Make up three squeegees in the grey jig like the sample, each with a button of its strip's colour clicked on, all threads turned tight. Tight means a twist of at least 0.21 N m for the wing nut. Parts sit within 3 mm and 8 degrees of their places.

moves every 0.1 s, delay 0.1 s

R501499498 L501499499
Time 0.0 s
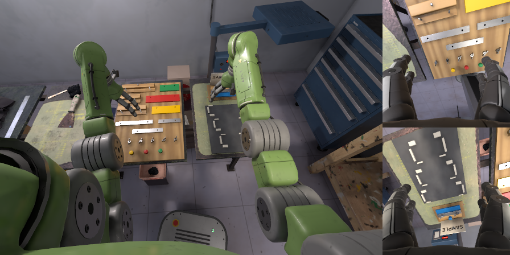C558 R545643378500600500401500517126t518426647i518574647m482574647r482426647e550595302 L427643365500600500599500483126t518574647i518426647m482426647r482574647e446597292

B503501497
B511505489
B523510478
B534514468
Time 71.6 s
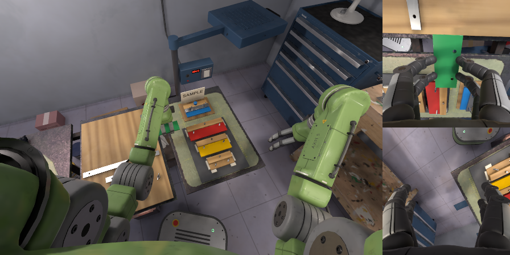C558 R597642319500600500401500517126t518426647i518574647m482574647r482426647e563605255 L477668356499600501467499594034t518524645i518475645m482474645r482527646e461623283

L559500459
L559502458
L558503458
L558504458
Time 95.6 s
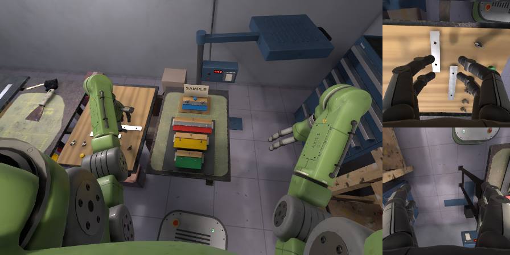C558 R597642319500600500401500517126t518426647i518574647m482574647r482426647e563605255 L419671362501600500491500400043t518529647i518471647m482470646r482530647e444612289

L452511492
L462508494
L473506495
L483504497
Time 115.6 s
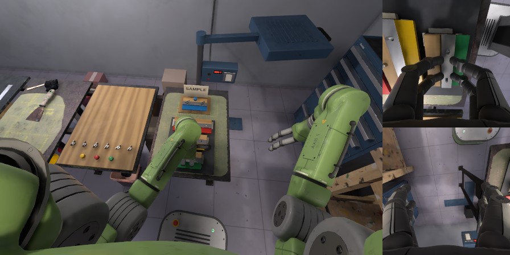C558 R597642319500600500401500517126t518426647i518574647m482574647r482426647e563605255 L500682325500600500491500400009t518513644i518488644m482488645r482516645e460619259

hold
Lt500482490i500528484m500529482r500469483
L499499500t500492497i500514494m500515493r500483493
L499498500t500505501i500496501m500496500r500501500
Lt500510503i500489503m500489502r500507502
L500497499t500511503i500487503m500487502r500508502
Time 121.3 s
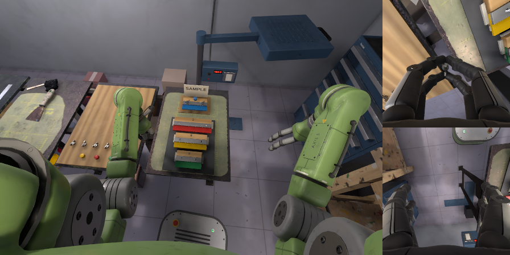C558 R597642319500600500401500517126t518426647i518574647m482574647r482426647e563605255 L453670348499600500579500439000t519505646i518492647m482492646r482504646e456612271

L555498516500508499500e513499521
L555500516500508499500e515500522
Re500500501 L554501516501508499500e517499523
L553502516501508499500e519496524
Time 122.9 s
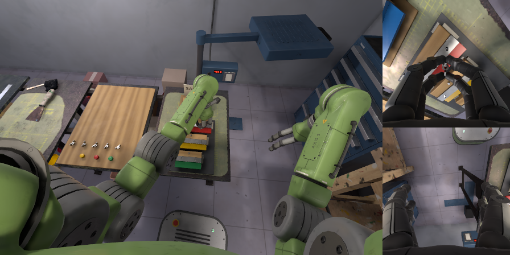C558 R597642319500600500401500517126t518426647i518574647m482574647r482426647e563605255 L516674367500600500553500415000t519506647i518492647m482492646r482505646e480607299

hold
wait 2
L498499499
hold
hold
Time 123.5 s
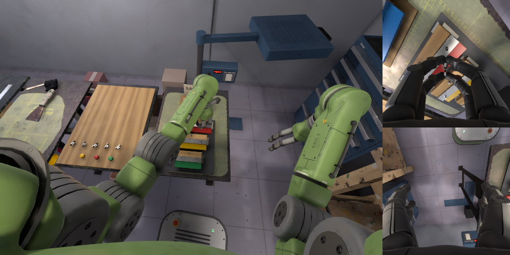C558 R597642319500600500401500517126t518426647i518574647m482574647r482426647e563605255 L516674367500600500553500415000t518506647i518492647m482492646r482505647e480607299

hold
L506500502
L513501506
L515502507
L512502505
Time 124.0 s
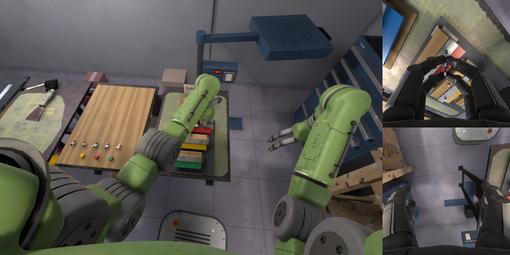C558 R597642319500600500401500517126t518426647i518574647m482574647r482426647e563605255 L519675368500600499553500415000t518506647i518492647m482492646r482505647e482606301

L508503503
L505503502
L502503501i501510496m501508497r501493497
L500503500
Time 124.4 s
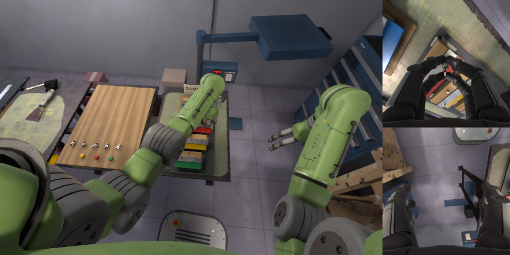C558 R597642319500600500401500517126t518426647i518574647m482574647r482426647e563605255 L523676370499600499553500415000t518506647i518492647m482492646r482505647e485604303

L498503499
L497504498
L498503498
L499502499
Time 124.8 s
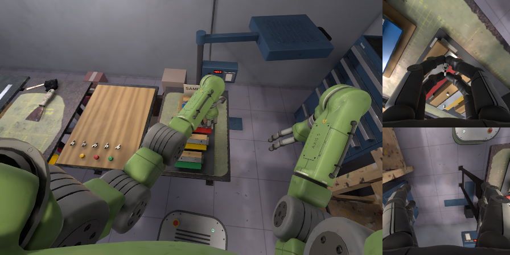C558 R597642319500600500401500517126t518426647i518574647m482574647r482426647e563605255 L523678370500600500553500415000t518506647i518492647m482492646r482505647e485605303

hold
hold
hold
L499502499
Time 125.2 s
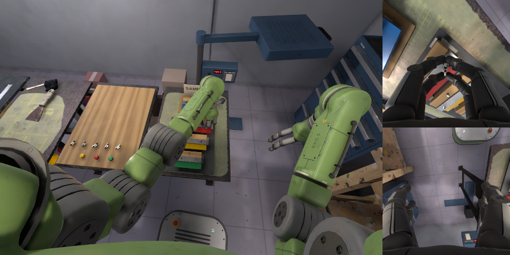C558 R597642319500600500401500517126t518426647i518574647m482574647r482426647e563605255 L523679370500600500553500415000t518506647i518492647m482492646r482505647e485605303

L499503499
L499503499
L499503499500504500500i501511495m501509496r501491496
L499503499500524500500t499492496i501512494m501510495r501490495
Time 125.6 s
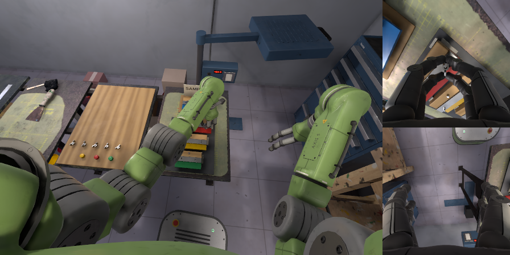C558 R597642319500600500401500517126t518426647i518574647m482574647r482426647e563605255 L523680370500600500553500415000t518505647i518492647m482492646r482505647e485606304

L499503499500546500500i501513494m501511495r501489495
L499502499500558500500i501513494m501510495r501489495
L499502499500560500500i501513494m501510495r501489495
L499502499500561500500i501513494m501510495r501489495
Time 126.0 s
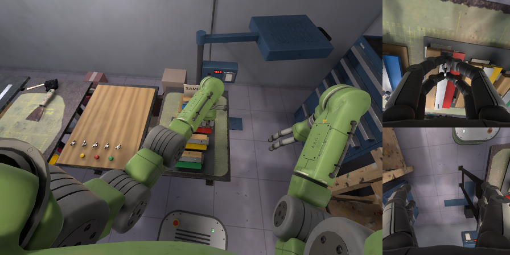C558 R597642319500600500401500517126t518426647i518574647m482574647r482426647e563605255 L523680370500600500492500400000t518505646i518492647m482492646r482505646e485607304

L499502499500561500500i501512495m501509496r501489495
Re500499501 L499502500500561500500e500509502
L499502500500561501500
L499502500500561501500
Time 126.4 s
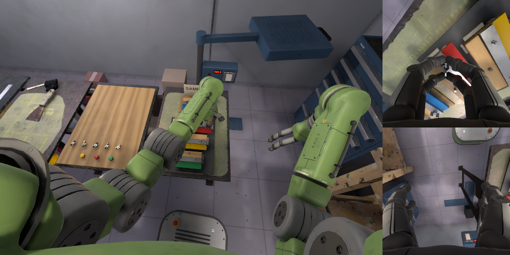C558 R597642319500600500401500517126t518426647i518574647m482574647r482426647e563605255 L523680371500600500419501441000t518505646i518492647m482492646r482505646e484610303

L500502499500561500500
L500502499500561500500
L500502499500561500500
L500502499500561500500
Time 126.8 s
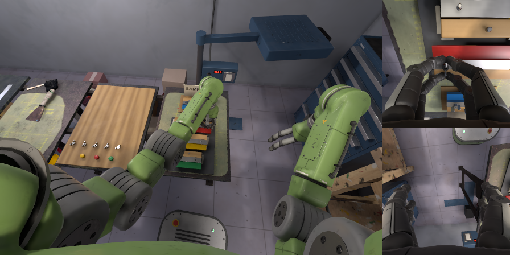C558 R597642319500600500401500517126t518426647i518574647m482574647r482426647e563605255 L523680371500600500403500523000t518505646i518492647m482492646r482505646e484613303

L500502499500562500500
L500502499500561500500
L500502499500557500500
L500502498500538500500
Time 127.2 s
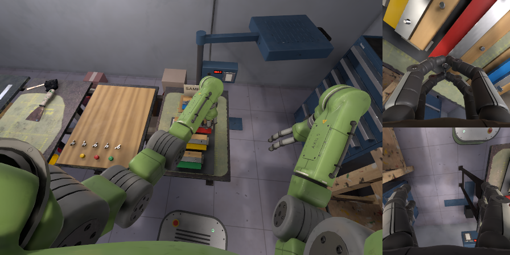C558 R597642319500600500401500517126t518426647i518574647m482574647r482426647e563605255 L523680371500600500454500589000t518505646i518492647m482492646r482505646e484614304

L500502498
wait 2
Lt500496498i501506497m501505498r501494497
L500501498t500499500i500501500m500501500r500499500
L500500498t500501500i500499500m500499500r500501500
L500498498500496500500t500502500i500499500m500498500r500502500
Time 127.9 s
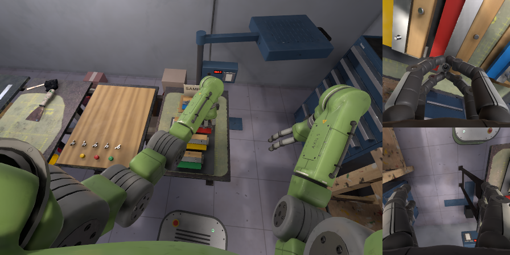C558 R597642319500600500401500517126t518426647i518574647m482574647r482426647e563605255 L523680371500600500475500597000t518506647i518491647m482492646r482506647e485615304

L499493498500476500500t500502500i500498500m500498500r500502500
L499488497500453500500t500502500i500497500m500497500r500502500
L498486496499441501500t500507499i500494500m500492500r500508500e501492501
L498489494497438502500t500507499m500492500e502492503
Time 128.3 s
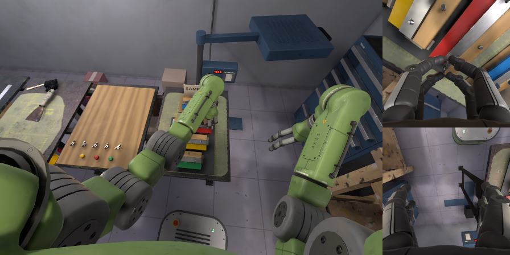C558 R597642319500600500401500517126t518426647i518574647m482574647r482426647e563605254 L523677370500600500436500577006t519511647i518489647m482488646r482508647e484614303

L499493494496438502500t500505499m500495500
L501497494496438501500t500501500m500500501
L503499495496438501500m500503500
L505499495496437500500
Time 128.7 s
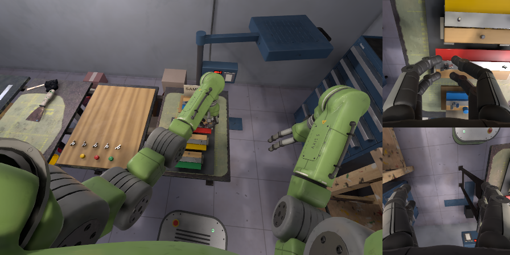C558 R597643319500600500401500517126t518426647i518574647m482574647r482426647e563605255 L523675368500600494400500499016t519516646i518484647m482482647r482515647e485611304

L507500498497438498500
L506503500498437498500
L505506504499438499500
L503508506500438499500
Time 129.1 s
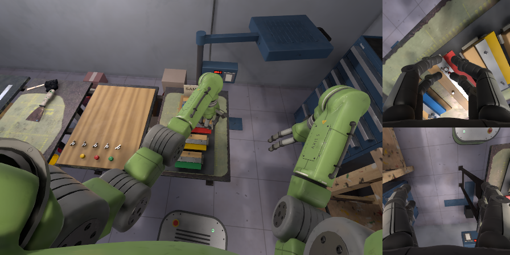C558 R597643319500600500401500517126t518426647i518574647m482574647r482426647e563605255 L526676368508600494439500421016t519516647i518484647m482484647r482515647e484607304

L501507507500438499500e498503497
L500505506500446500500
L499503501500487500500
L499500495501532500500
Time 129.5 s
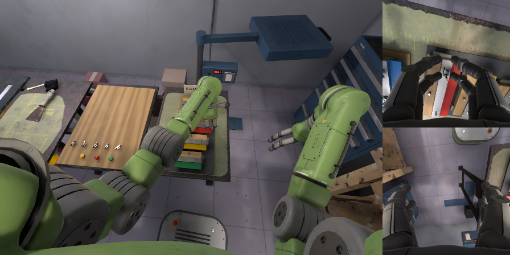C558 R597642319500600500401500517126t518426647i518574647m482574647r482426647e563605255 L527679371510600501512499401016t519516647i518484647m482484646r482515647e483607303

L498500491500557499500
L496499491500562500500
L494499492500563500500
L493499493500562500500
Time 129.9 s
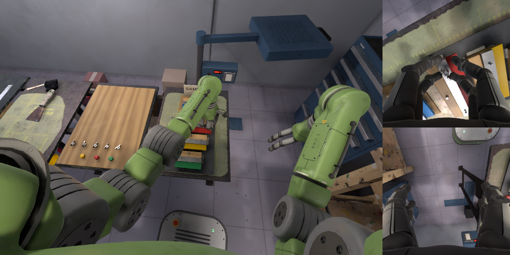C558 R597642319500600500401500517126t518426647i518574647m482574647r482426647e563605255 L526679368508599494439500421016t519516647i518484647m482484646r482515647e484608304

L492499495500562500500
L492499497500562500500
L491499498500563500500e504506503
Re501501502 L491499500500562500500e503508502
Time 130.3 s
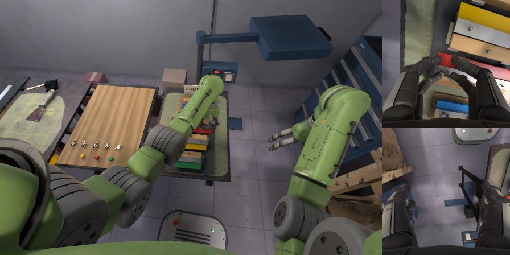C558 R597642319500600500401500517126t518426647i518574647m482574647r482426647e563605255 L523679366500599490400500498016t519516647i518484647m482484647r482516647e485609305

L492500502500563500500
L492499504500562500500
L493499505500562500500r500499499
L495499505500554500500
